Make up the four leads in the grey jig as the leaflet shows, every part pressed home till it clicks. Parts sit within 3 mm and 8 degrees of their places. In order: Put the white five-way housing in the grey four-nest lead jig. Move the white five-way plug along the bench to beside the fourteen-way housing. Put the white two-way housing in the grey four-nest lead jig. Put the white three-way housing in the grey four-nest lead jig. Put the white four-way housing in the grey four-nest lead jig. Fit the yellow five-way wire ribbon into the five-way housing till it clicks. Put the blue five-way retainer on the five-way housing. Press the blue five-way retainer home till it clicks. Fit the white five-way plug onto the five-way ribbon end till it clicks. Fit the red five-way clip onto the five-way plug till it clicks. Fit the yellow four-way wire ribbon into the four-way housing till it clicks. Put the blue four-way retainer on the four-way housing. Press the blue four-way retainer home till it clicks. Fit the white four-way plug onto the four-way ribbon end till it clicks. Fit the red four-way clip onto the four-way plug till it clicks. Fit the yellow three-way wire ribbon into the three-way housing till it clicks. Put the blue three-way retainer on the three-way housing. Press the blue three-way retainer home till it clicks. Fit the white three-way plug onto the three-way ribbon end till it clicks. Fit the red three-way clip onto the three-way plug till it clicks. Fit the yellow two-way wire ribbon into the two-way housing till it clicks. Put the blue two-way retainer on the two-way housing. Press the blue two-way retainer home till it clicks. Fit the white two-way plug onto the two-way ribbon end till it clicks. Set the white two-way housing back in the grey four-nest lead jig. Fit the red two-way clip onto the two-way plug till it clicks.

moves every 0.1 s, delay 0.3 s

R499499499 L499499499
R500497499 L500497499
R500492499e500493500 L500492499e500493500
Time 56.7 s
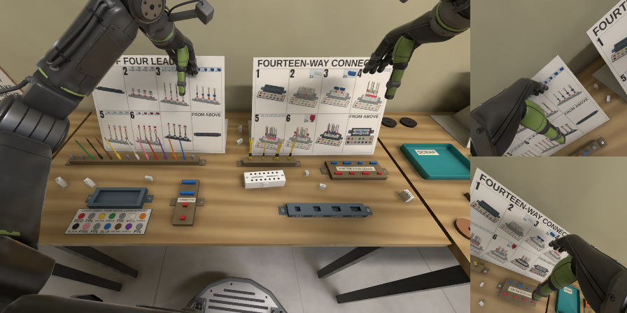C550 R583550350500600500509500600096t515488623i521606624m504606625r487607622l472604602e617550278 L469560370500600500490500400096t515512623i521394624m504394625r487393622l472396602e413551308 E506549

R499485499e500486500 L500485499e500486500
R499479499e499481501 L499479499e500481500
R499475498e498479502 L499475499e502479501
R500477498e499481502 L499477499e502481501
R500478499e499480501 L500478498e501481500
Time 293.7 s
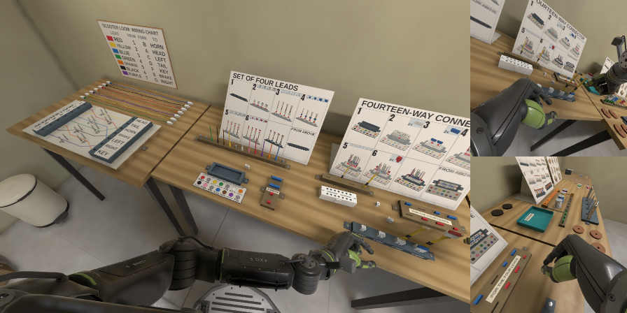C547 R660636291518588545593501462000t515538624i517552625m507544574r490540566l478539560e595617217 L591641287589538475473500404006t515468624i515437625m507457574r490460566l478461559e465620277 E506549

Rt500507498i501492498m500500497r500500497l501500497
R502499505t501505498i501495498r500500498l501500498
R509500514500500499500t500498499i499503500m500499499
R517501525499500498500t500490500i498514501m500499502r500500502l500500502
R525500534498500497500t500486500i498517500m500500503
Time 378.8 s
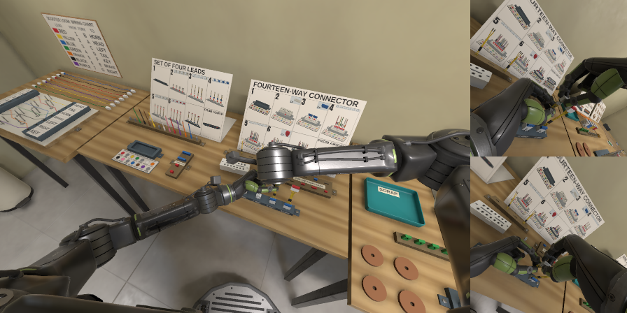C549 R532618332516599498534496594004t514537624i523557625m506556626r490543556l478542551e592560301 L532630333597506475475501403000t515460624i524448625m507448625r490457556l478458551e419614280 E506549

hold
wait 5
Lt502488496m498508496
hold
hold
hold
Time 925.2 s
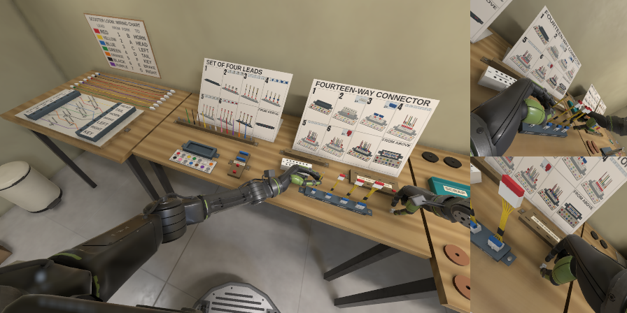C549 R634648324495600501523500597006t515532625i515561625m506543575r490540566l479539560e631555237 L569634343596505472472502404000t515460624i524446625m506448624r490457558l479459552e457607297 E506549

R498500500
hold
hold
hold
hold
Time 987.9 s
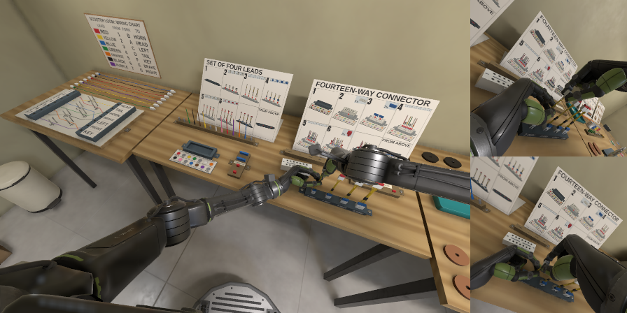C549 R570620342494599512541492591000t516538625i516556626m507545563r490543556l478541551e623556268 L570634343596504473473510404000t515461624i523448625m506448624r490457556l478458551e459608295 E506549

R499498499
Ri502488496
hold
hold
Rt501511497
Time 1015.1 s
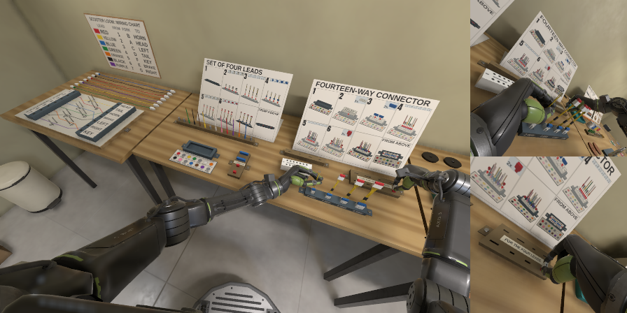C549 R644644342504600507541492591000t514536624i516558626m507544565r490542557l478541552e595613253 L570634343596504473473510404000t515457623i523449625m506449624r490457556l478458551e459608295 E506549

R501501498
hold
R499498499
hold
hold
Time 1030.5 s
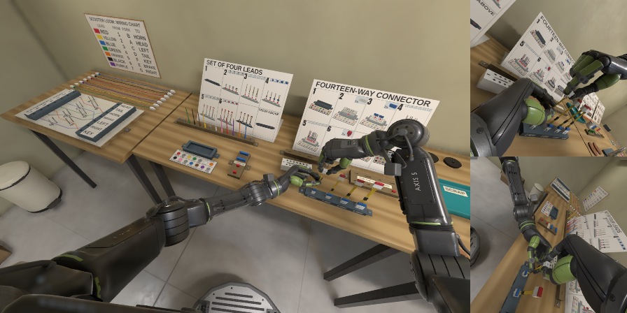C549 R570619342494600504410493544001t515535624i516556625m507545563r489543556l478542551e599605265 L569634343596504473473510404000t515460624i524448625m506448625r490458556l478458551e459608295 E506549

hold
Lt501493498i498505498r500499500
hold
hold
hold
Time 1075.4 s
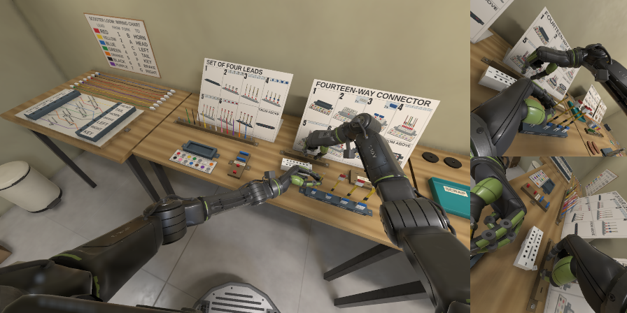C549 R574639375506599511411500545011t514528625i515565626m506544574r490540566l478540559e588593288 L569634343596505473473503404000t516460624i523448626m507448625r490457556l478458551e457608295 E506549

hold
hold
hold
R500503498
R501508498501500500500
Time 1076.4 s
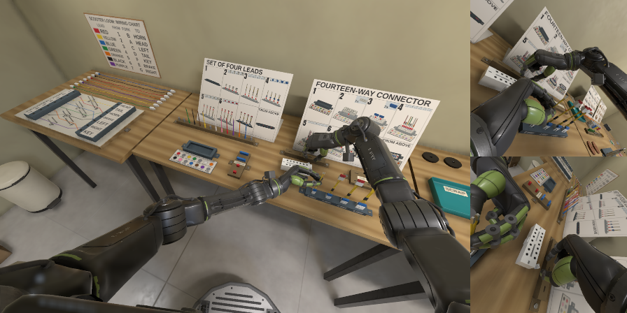C549 R575643375506599512411500545011t514528625i515565626m506544574r490540566l478540559e587593287 L569634343596505473473503404000t516461624i523448625m506448625r490457556l478458551e457608295 E506549

hold
hold
hold
Lt500492497i500503499m499504498
hold
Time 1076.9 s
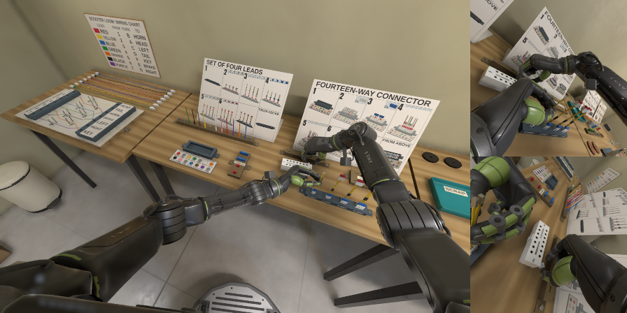C549 R575647375506599512411500545011t514528625i515565626m506544574r490540566l478540559e586594287 L569634343596505473473503404000t516461624i523448625m506449625r490457556l478458551e457608295 E506549

hold
hold
hold
hold
hold
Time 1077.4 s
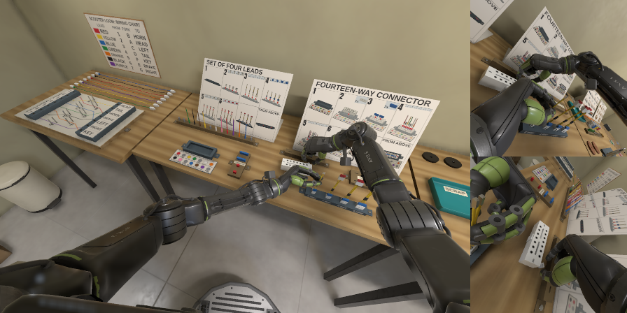C549 R575647375506599512411500545011t514528625i515565626m506544574r490540566l478540559e586594287 L569634343596505473473503404000t516461624i524448625m506448625r490457556l478458551e457608295 E506549

hold
hold
hold
hold
hold
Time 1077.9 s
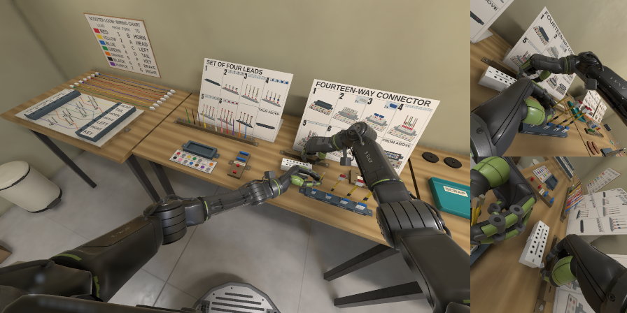C549 R575647375506599512411500545011t514528625i515565626m506544574r490540566l478540559e586594287 L569634343596505473473503404000t516461624i524448625m505448625r490457556l478458551e457608295 E506549

hold
hold
hold
hold
hold
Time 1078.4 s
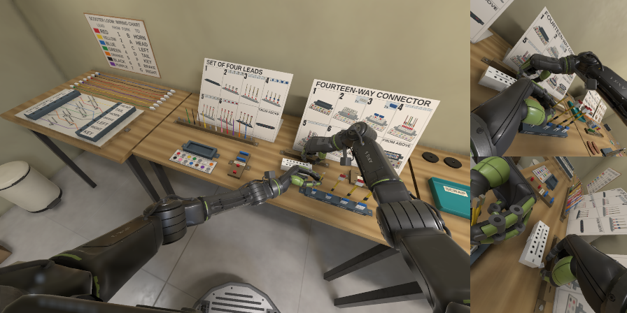C549 R575647375506599512411500545011t514528625i515565626m506544574r490540566l478540559e586594287 L569634343596505473473503404000t516461624i524448625m505448625r490457556l478458551e457608295 E506549

hold
hold
hold
hold
Lt499492498i499504499m500503499
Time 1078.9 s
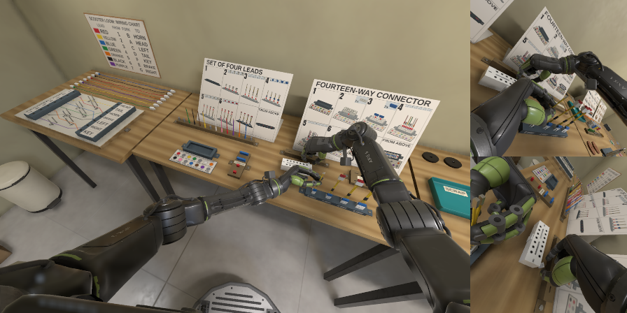C549 R575647375506599512411500545011t514528625i515565626m506544574r490540566l478540559e586594287 L569634343596505473473503404000t516461624i524448625m505448625r490457556l478458551e457608295 E506549

hold
hold
hold
hold
hold
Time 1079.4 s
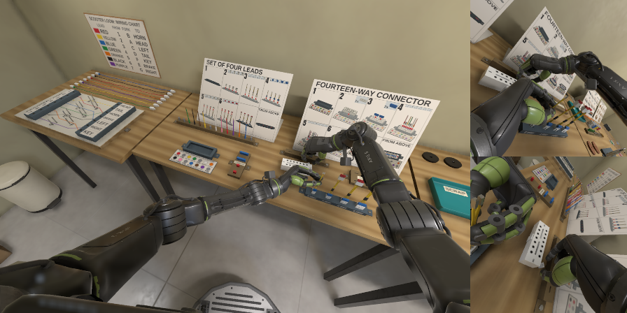C549 R575647375506599512411500545011t514528625i515565626m506544574r490540566l478540559e586594287 L569634343596505473473503404000t515461624i524448626m506448625r490457556l478458551e457608295 E506549

hold
hold
hold
hold
Lt502492498i498505498m500504498
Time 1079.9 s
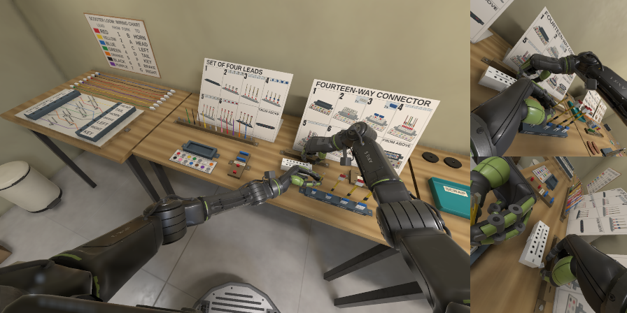C549 R575647375506599512411500545011t514528625i515565626m506544574r490540566l478540559e586594287 L569634343596505473473503404000t514461624i524448626m506448625r490457556l478458551e457608295 E506549

hold
hold
hold
hold
hold
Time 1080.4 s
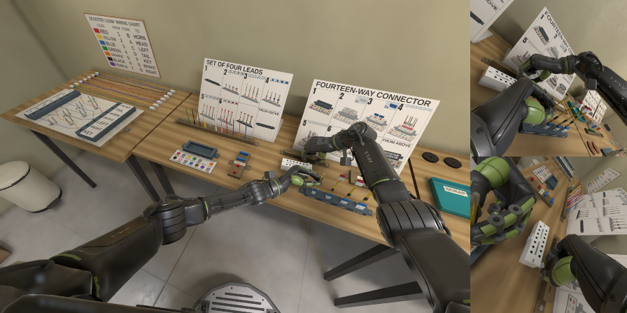C549 R575647375506599512411500545011t514528625i515565626m506544574r490540566l478540559e586594287 L569634343596505473473503404000t515461625i523448625m506448625r490457556l478458551e457608295 E506549

hold
hold
hold
hold
hold
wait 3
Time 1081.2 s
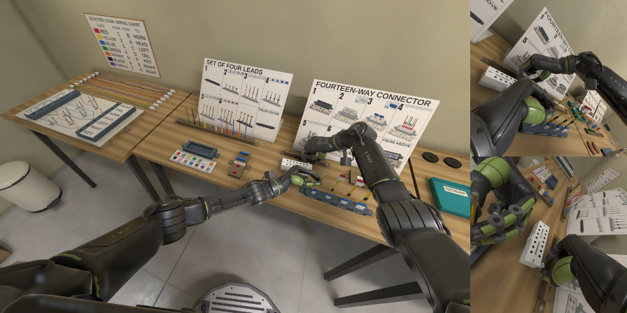C549 R575647375506599512411500545011t514528625i515565626m506544574r490540566l478540559e586594287 L569634343596505473473503404000t515461625i523448625m506448625r490457556l478458551e457608295 E506549

hold
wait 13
Lt501491497i499503499
hold
hold
hold
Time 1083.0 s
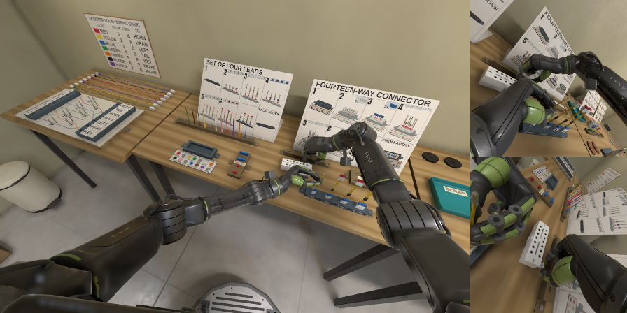C549 R575647375506599512411500545011t514528625i515565626m506544574r490540566l478540559e586594287 L569634343596505473473503404000t515461625i523448625m506448625r490457556l478458551e457608295 E506549

R498502498
R498505498
R498507498
R498506499
R499503498
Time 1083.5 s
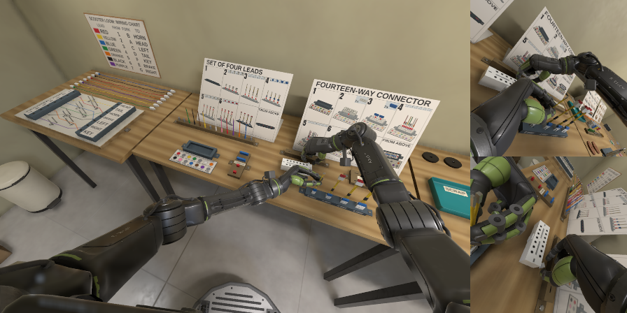C549 R575648375506599512411500545011t514528625i515565626m506544574r490540566l478540559e586594287 L569634343596505473473503404000t515460625i523448626m506448625r490457556l478458551e457608295 E506549

R499500499500500500500
hold
R499498499
hold
Rt501506500i501494500
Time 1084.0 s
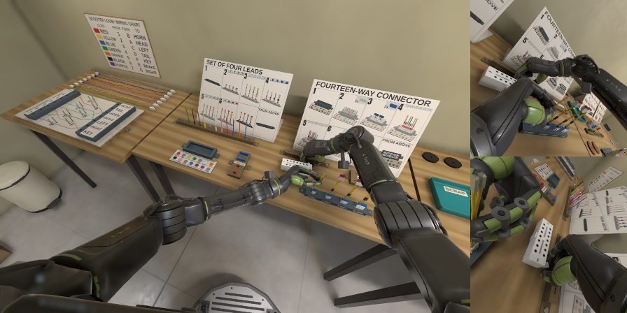C549 R574651375506599512411500545011t514528625i515565626m506544574r490540566l478540559e585594287 L569634343596505473473503404000t515460625i523448626m506448625r490457556l478458551e457608295 E506549

hold
Rt501506500i501494500
Rt500505500i501494500
Rt500503499i500496499
Rt500505498i500494498m500500497r500501498l501500498
Rr500500497
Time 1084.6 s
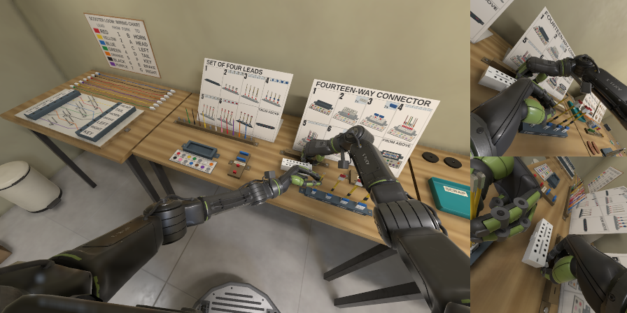C549 R574650375506599512411500545003t515533625i516560626m506544574r490540566l478540559e585594288 L569634343596505473473503404000t515460625i523448626m506448625r490457556l478458551e457608295 E506549

Rt501508498i501493498m500500497l501500497 Lt500492497i500504498
Rm500500497r500500497
Ri501495499m500500497l500500498
Rt501504499m500500497r500501498l500501498
Rt500504499
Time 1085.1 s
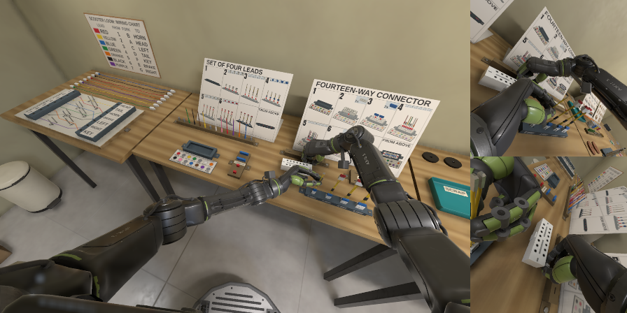C549 R575651375506599512411500545000t515536624i516556625m506544571r490540563l479540557e585594288 L569634343596505473473503404000t515460624i524448625m506448625r490457556l478458551e457608295 E506549

Ri500496499
hold
hold
hold
hold
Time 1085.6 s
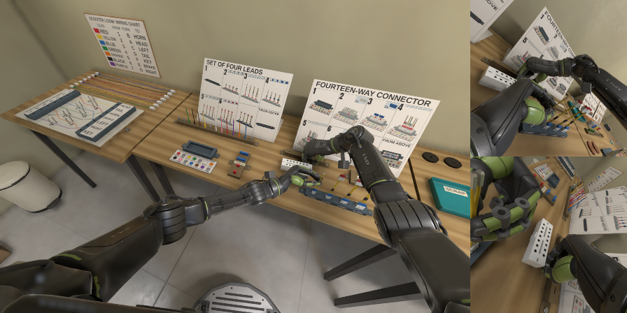C549 R575650375506599512411500545000t514536624i516556626m506544568r490541561l479541555e585594288 L569634343596505473473503404000t515461624i524448625m506448625r490457556l478458551e457608295 E506549

hold
hold
hold
hold
hold
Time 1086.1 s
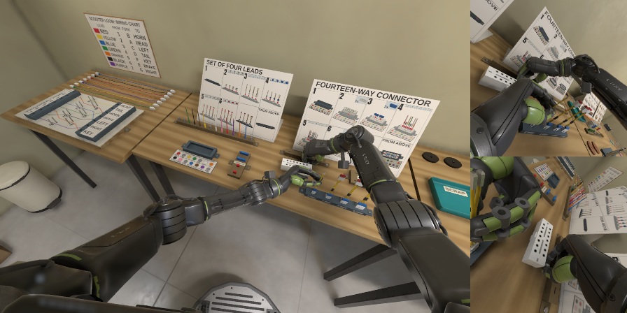C549 R575650375506599512411500545000t514536624i516556626m506544568r490541561l479541555e585594288 L569634343596505473473503404000t515461624i524448625m506448625r490457556l478458551e457608295 E506549

hold
hold
hold
hold
hold
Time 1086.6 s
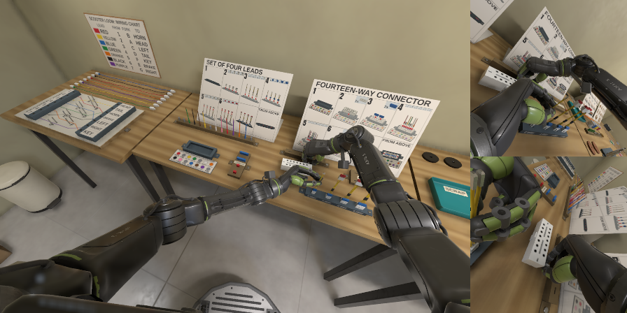C549 R575650375506599512411500545000t514536624i516556626m506544568r490541561l479541555e585594288 L569634343596505473473503404000t515461624i524448625m506448625r490457556l478458551e457608295 E506549

hold
Rt502504499
hold
hold
Lt502492497m500505497
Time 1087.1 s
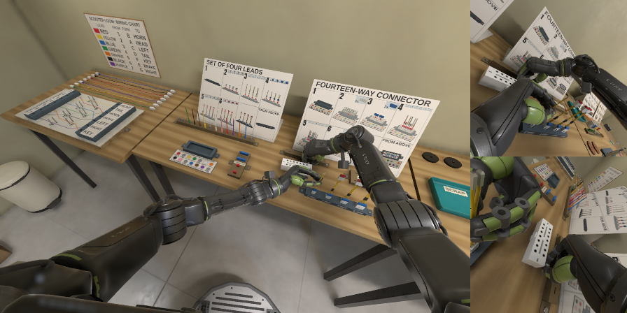C549 R575650375506599512411500545000t514536624i516556626m506544568r490541561l479541555e585594288 L569634343596505473473503404000t515461624i524448625m506448625r490457556l478458551e457608295 E506549

hold
hold
hold
hold
R499495498
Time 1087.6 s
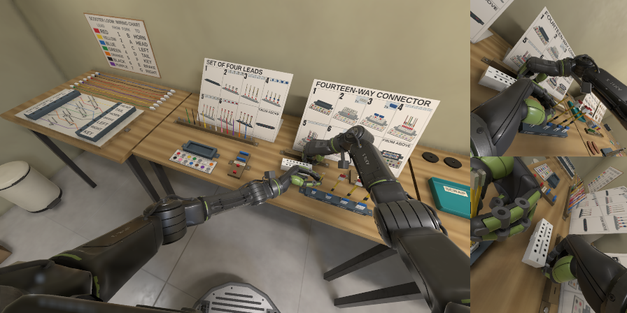C549 R575650375506599512411500545000t515536624i516556626m506544568r490541561l479541555e585594288 L569634343596505473473503404000t515461624i524448625m506448625r490457556l478458551e457608295 E506549

R499492498
R499490499
R499489499
R498486499
R498485498
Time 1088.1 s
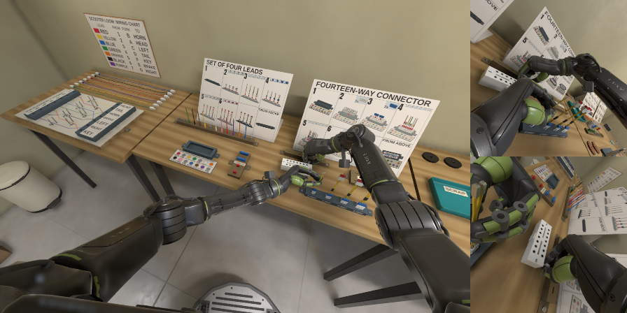C549 R575648375506599512411500545000t515536624i516556626m506544568r490541561l479541555e586594287 L569634343596505473473503404000t515461624i524448625m506448625r490457556l478458551e457608295 E506549

R499485499
R499487499e498498503
R499491499
hold
hold
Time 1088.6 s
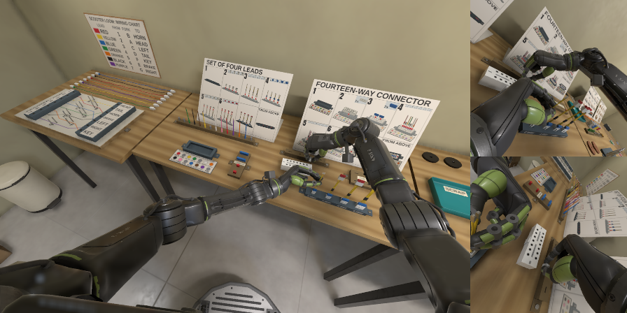C549 R575641375506599512411500545000t515536624i516556626m506544568r490541561l479541555e587594287 L569634343596505473473503404000t515461624i524448625m506448625r490457556l478458551e457608295 E506549

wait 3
R498486499
R498474499
R499467499
R500466498
R501464497500501501500
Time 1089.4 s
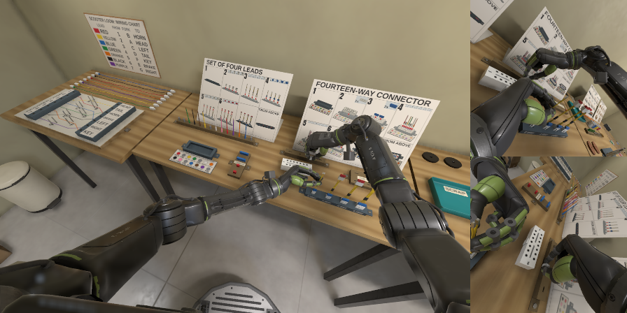C549 R574639375506599512411500545000t515536624i516556626m506544568r490541561l479541555e588593287 L569634343596505473473503404000t515461624i524448625m506448625r490457556l478458551e457608295 E506549

R506465495500502501500
R522472488500503501500
R536481479500504501500
R544485475500504502500
R544485475501504502500e521499482
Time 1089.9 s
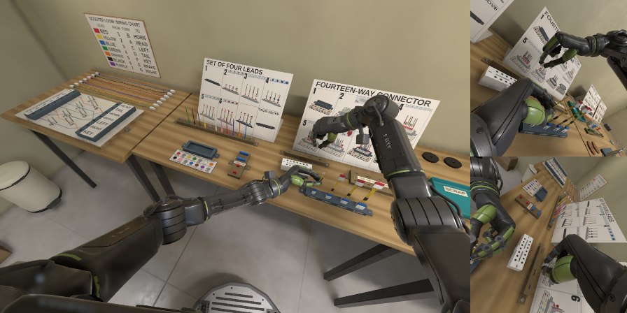C549 R576621374505599512411499546000t515536624i516556626m506544568r490541561l479541555e592589287 L569634343596505473473503404000t515461624i524448625m506448625r490457556l478458551e457608295 E506549

R543484476501504501500
R542485475500504501500
R538491471500504501500
R534499466500504501500
R532502464500504501500
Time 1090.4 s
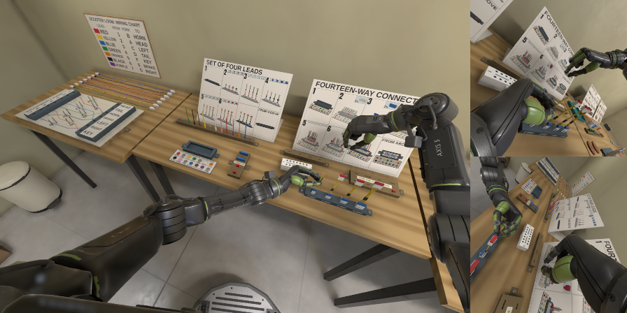C549 R601611361504599513416496554000t515536624i516556626m506544568r490541561l479541555e607588275 L569634343596505473473503404000t515461624i524448625m506448625r490457556l478458551e457608296 E506549

R531503464501504501500
R530504464501504501500e513504469
R530504464500504502500e511503471
R530504465500504502500e510500472
R529504466500504501500e509498473
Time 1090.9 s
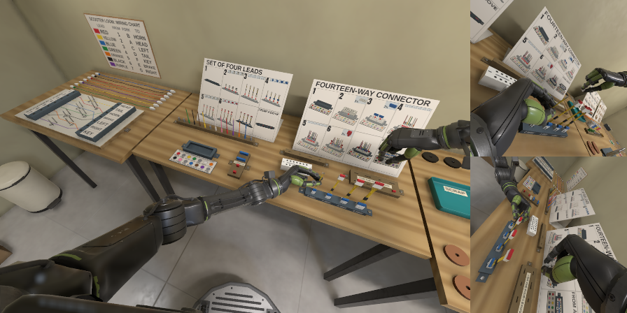C549 R620612342503599514420494560000t515536624i516556626m506544568r490541561l479541555e616590256 L569634343596505473473503404000t515461624i524448625m506448625r490457556l478458551e457608296 E506549

R524503472500503500500e507497479 Lt502491497i498504498m500503498
R517502478500502500500t500504499i501495498e505498485
R509500488
hold
hold
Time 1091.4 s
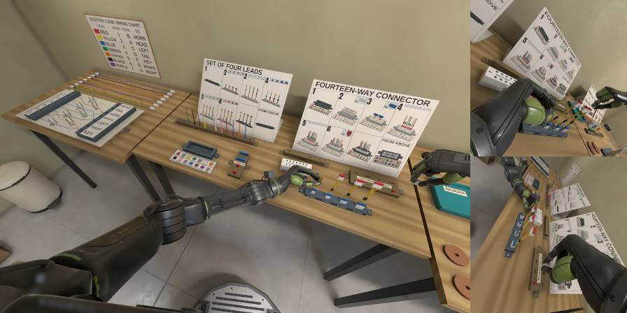C549 R635615326501599515425491565000t515536624i516556626m506544568r490541561l479541555e620590243 L569634343596505473473503404000t516461624i523448625m507448625r490457556l478458551e457608296 E506549

hold
hold
hold
R497496500
R495492505502499501500e502496504
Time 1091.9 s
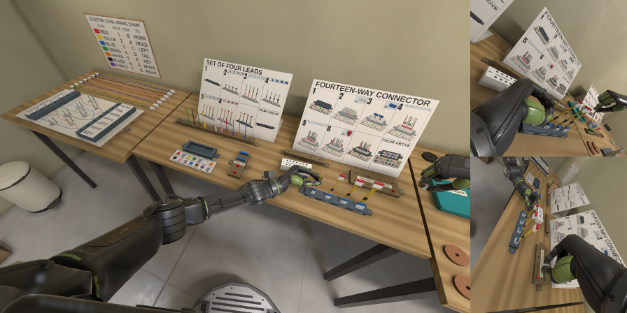C549 R637615324501599515425491566000t514536624i516555625m506544568r490541561l479541555e621589242 L569634343596505473473503404000t516461624i523448625m507448625r490457556l478458551e457608296 E506549

R491486513505497502500e503492506
R486479520508496502500e505488508
R480471526511495503500e506484508
R473463531515494505500e507481508
R466455533519495507500e508480504
R462451531521497509500t501506499e508480499
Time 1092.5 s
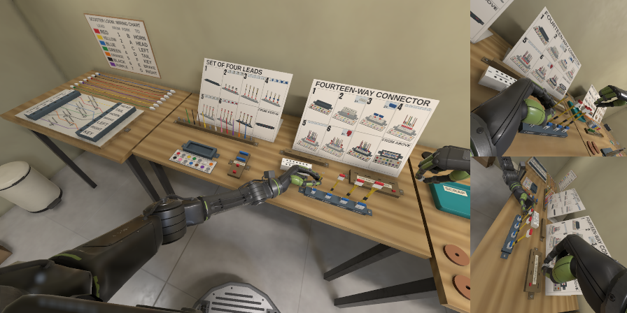C549 R632608331498597523422484561000t514536624i516555625m506544568r490541561l479541555e623584245 L569634343596505473473503404000t516461624i523448625m507448625r490457556l478458551e457608296 E506549

R463453525522499509500t502507498r500501499e508482494
R468458519521501509500i501495498m500500499l500500499e507484489
R474466514519503508500t502508498i501493498m500500498r500501498e506487488
R481473511517505507500t501507498l500500498e505489487 Lt500491497i500504499m499504498
R486480508514505506500m500500498r500501498e504491489
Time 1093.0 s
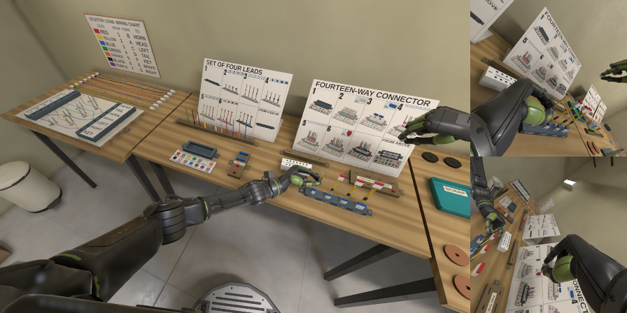C549 R616587348484584551422457546000t514536624i516555625m506544568r490541560l479541555e627575245 L569634343596505473473503404000t516461624i523448625m507448625r490457556l478458551e457608296 E506549

R490485505512505504500e503493492
R493490503509504503500t502506498i501494498e502496494
R496493502506503502500t501504499i500496499m500500501r500499501l500500501e501498497
hold
Rm500500502r500499502l501500502
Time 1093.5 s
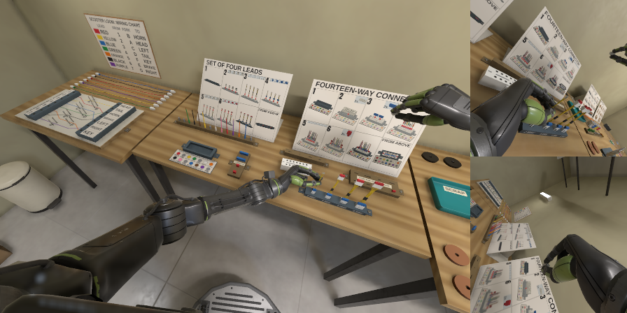C549 R606573355481564574432437537000t515537624i516555625m507544565r490543558l478541552e629568238 L569634343596505473473503404000t515460624i524448625m506448625r490457556l478458551e457608296 E506549

hold
hold
R500498500500504503500
R501498502500508506500
R503498502500511509500
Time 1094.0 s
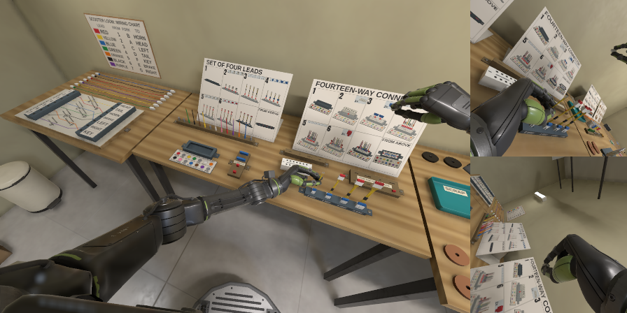C549 R605571356482560578434434535000t515536624i516556626m507544567r490541560l479541554e630567237 L569634343596505473473503404000t515460624i524448625m506448625r490457556l478458551e457608296 E506549

R504499503499513510500
R507504502497515510500
R510508500496515509500
R513512496494515507500
R514515494493515506500 Lt502491498m500504499
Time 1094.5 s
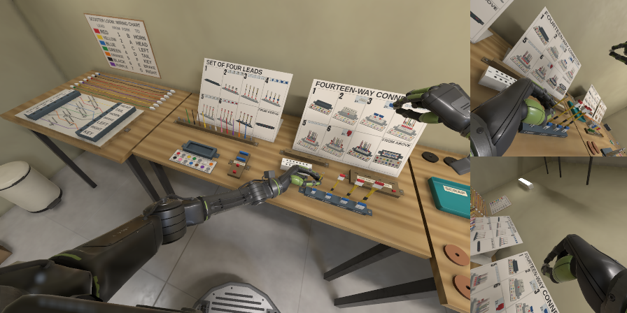C549 R609571358489559580455426549000t515536624i516556626m507544567r490541560l479541554e631565234 L569634343596505473473503404000t515460624i524448625m506448625r490457556l478458551e457608296 E506549

R511513493494512505500
R508510494495508503500
R507509494496506502500
R507508494496506501500
R507511492494507502500
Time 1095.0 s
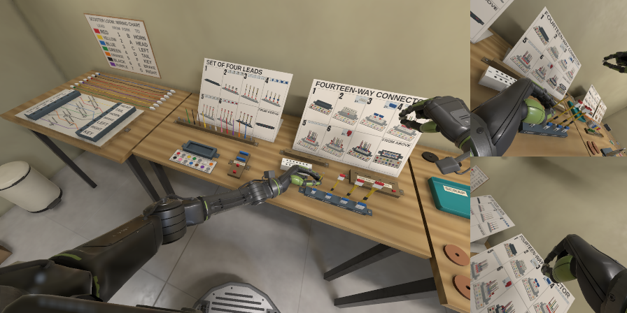C549 R615579356499567575475428564000t515536624i516556626m507544567r490541560l479541554e632557230 L569634343596505473473503404000t516460624i524447625m507448625r490457556l478458551e457608296 E506549

R511517488491510503500
R514524484488513503500
R514528480487513503500
R513528477487513504500
R511528477487512503500
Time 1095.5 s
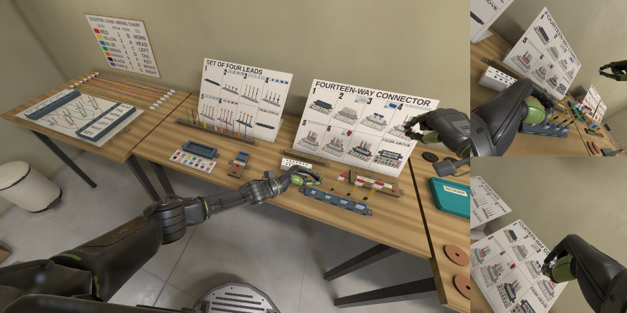C549 R622588350508577564491437577000t515536624i516556626m507544567r490541560l479541554e632552227 L569634343596505473473503404000t516460625i524447625m507448625r490457556l478458551e457608296 E506549

R509530478486512503500
R506531479485511503500
R505532479485511502500
R504533479485510502500
R503533479485510502500
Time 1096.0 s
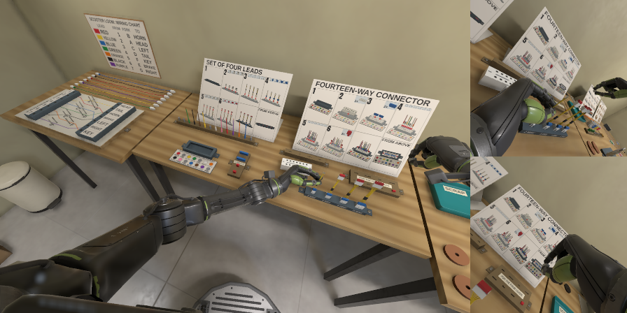C549 R629606338514591539514459590000t515536624i516556626m507544567r490541560l479541554e632550224 L569634343596505473473503404000t516460625i524447625m507448625r490457556l478458551e457608296 E506549

R503533480485510502500
R503533482486509502500
R502532487490507502500e500509511
R501530491494504501500e500506511 Le504497499
R500527496
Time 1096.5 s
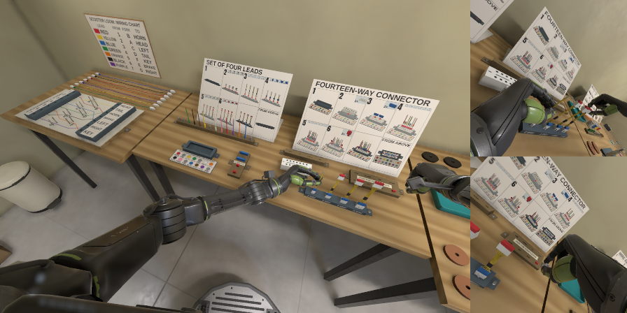C549 R631623327515598513531483594000t515536624i516556626m507544567r490541560l479541554e632553227 L569634343596505473473503404000t516460625i524447625m507448625r490457556l478458551e457608296 E506549

R499524499
R499521498
R499516499 Lm499505497
R499508499
hold
